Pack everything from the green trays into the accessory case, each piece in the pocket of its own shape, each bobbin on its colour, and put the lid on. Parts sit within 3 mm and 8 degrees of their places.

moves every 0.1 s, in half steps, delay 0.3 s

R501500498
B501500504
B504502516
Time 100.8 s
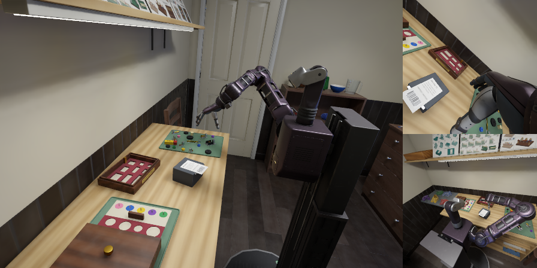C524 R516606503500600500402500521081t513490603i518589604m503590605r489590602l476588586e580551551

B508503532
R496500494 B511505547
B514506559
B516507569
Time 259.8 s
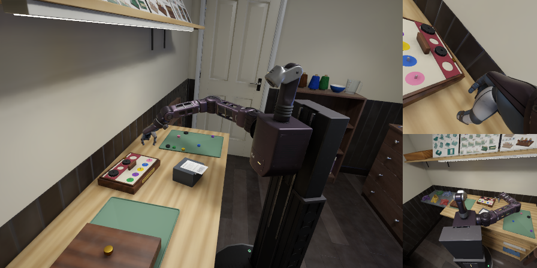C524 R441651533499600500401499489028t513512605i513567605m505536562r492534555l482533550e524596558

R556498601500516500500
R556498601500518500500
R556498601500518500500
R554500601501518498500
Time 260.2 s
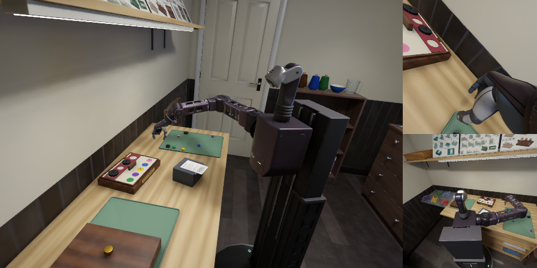C524 R452651553499600500400499501028t513512605i513567605m505536562r492533555l482533550e539596566

R556500603501518498500
R554500603500518500500
R556498603502518501500
R556498603502518501500
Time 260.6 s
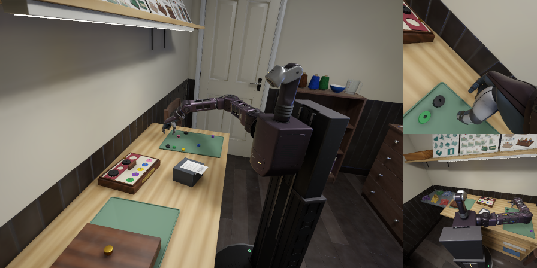C524 R463651574500600500401500513028t513512605i513567605m505536562r492533555l482533550e551596570

R556498601501518498500
R556500601500518500500
R553506598500518500500
R550514595502520501500
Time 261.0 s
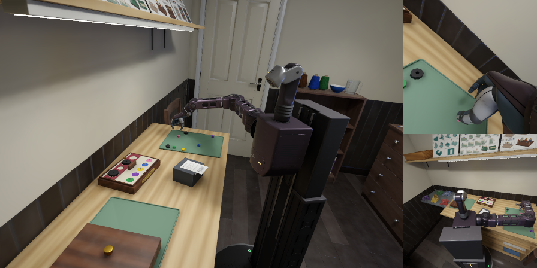C524 R474651595499600500403499525028t513512605i513567605m505536562r492533555l482533550e560595572

R540524575503516499500
R524530542503510499500
R508528515
R502518501500502500500
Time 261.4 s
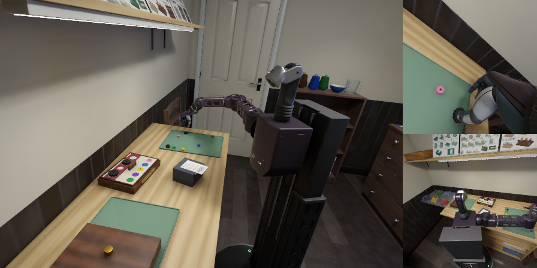C524 R484653614499600500407500538028t513512605i513567605m505536562r492533555l482533550e562595572

R499508497
R501504496
hold
hold
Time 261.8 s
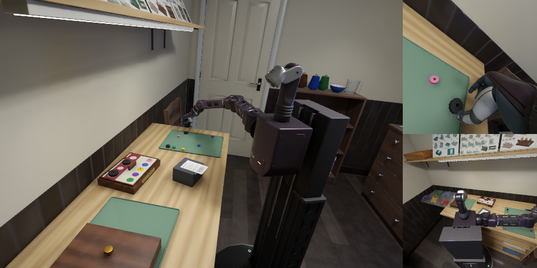C524 R486658618500600500408500540028t513512605i513567605m505536562r492533555l482533550e560596572

hold
hold
R499498496
R497498495
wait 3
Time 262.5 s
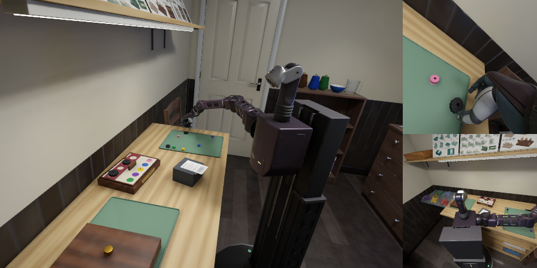C524 R486658618500600500409500540028t513512605i513567605m505536562r492533555l482533550e560596572

R499516496
R500534494i500499500
R499544496t500505500i500495500m500500499r500500499
R499538496t500503500i500497500m500501500r499500500
R501522498t500505500i500496500m500500499
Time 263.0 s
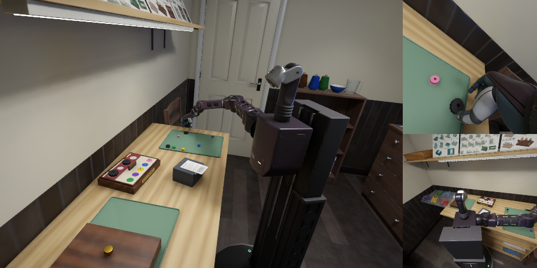C524 R486659618500600500409500540028t513512605i513567605m505536562r492533555l482533550e560596572

R501506496t500500499i500499500m500500501
Rt500499500i500501500
Rt500504500i500495500
Rt500504500i500495500
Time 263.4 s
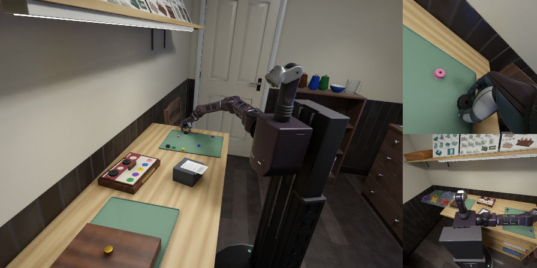C524 R486667618500600500408500540023t513515605i513564605m505537562r491533555l482533550e556598572

Rt500505500
Rt500501500i500499500
Rt500505499i500495499m500500499r500500499
Rt500504499m500500497r501500498l500500498
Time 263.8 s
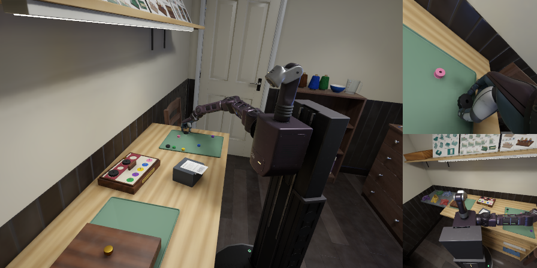C524 R486667618500600500408500540019t513517605i513561605m505536563r491533555l482533550e556598572

R499494496t500505499
R500476494i501495499m500500497r500500498
R498454489m500500498r500501498l500500498
R484436465m500500498e527494503
R470430439
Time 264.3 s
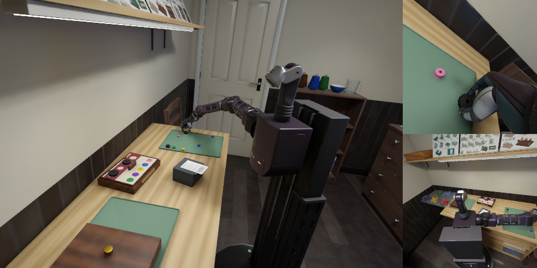C524 R486667618500600500409500540017t513518604i512560605m505536560r492533554l482533548e556598572

R455444415
R449470402i500495499r500500499
R443488394t500506499i500494499m500500499l501501499
R443496394t501507499m500501498r500501498
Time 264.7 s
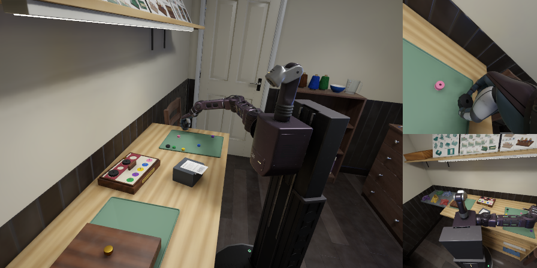C524 R483656612499600500409500540017t513518604i513559605m505536558r492534552l482533547e562596572

R443498394t501508499i501493499l500501499
R443500394m500501498r500501498l500501499
R443500394i501492499l500500499
R443500394l500500499
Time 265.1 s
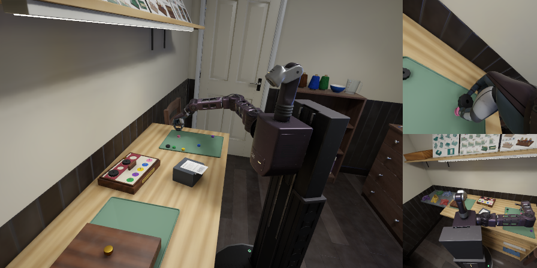C524 R472652593500600500409500540017t512518604i512559605m505537557r492534551l482534546e559595572

R445498395
R446498393
R445500395
R445500395
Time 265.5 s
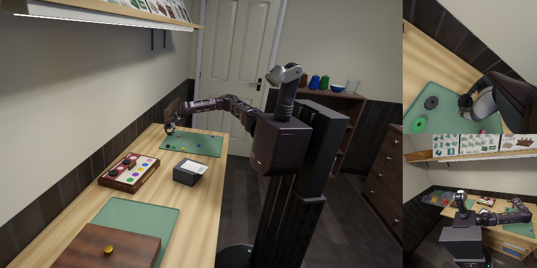C524 R461652573500600500409500540017t513519604i513559606m505538555r492535549l482534545e549596570

R443500394e423500459
R445498395e421494452
R444496397
R447498395
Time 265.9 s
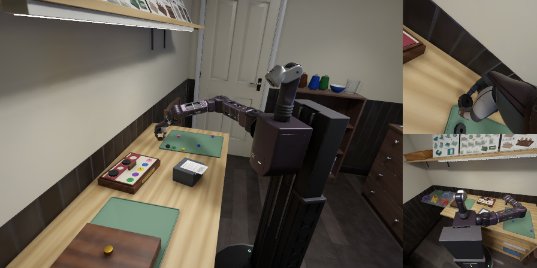C524 R450652552500600500409500540017t513519605i513559606m505538555r492535549l482534544e535597564

R445500395
R445500395
R447502400
R452502406
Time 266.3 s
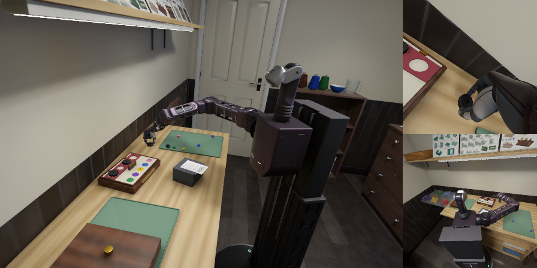C524 R438652532500600500409500540017t513519605i513559606m505538555r492535549l482534544e520597554

R464506426
R476510452
R491510478
R499506491
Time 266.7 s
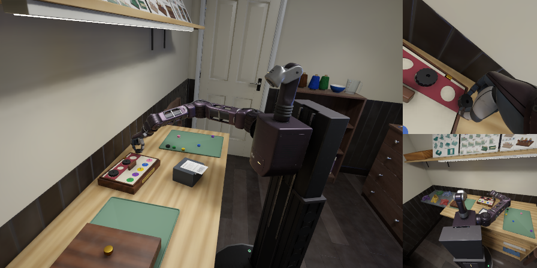C524 R427653512500600500409500540017t513519605i513559606m505538555r492535549l482534544e506598538

R503502499
R503502499
hold
hold
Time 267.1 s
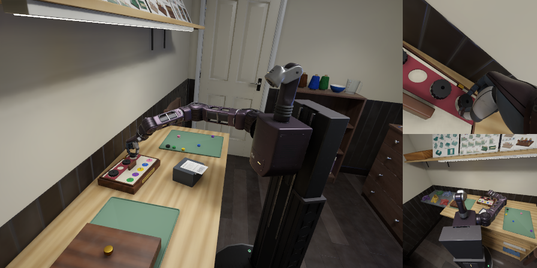C524 R424655506500600500409500540017t513519605i513559606m505538555r492535549l482534544e503600532

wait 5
R504498501
hold
hold
hold
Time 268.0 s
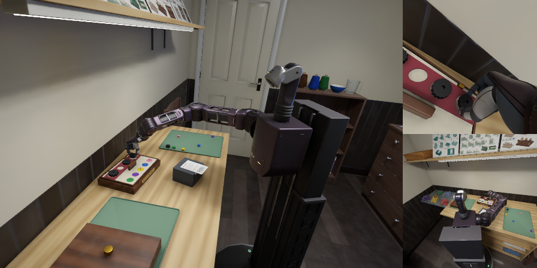C524 R424655506500600500408500540017t513519605i513559606m505538555r492535549l482534544e503600532

hold
hold
Rt499507498i501492498m500500499r499500499
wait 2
R503502499
R501504498502502501500
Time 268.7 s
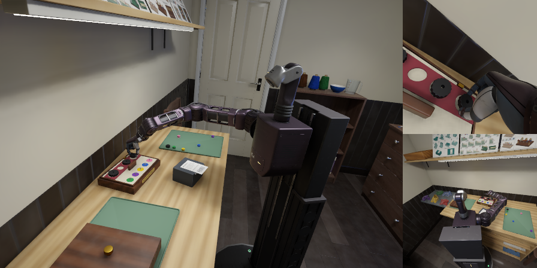C524 R424655506500600500409500540017t512519604i513559605m505538554r492535549l482534544e503600533

R501506498t502508499
R501504498
R503504499
R504504499
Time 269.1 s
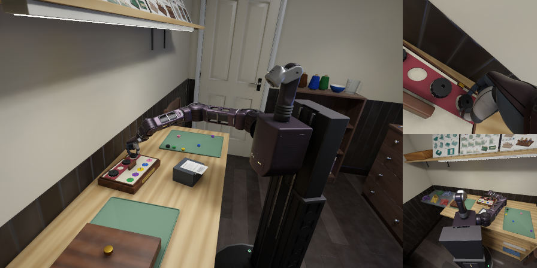C524 R424656506500600500409500541017t511518604i513558605m505538554r491535548l482534544e503600532

hold
R504502499
hold
hold
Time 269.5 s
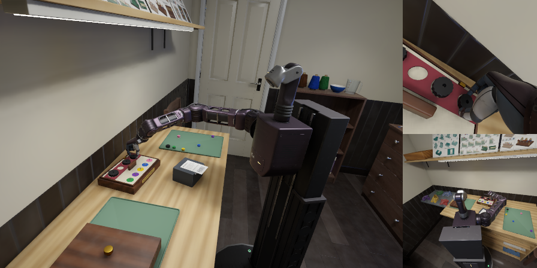C524 R424657506500600501409500541017t513518604i513558605m505538554r491535548l482534544e503601532

hold
Rt500504499i501496499
Rt500499500i500499500
Rt500498500i500502500
Rt500496500i500504500
Rt500496500i500505500
hold
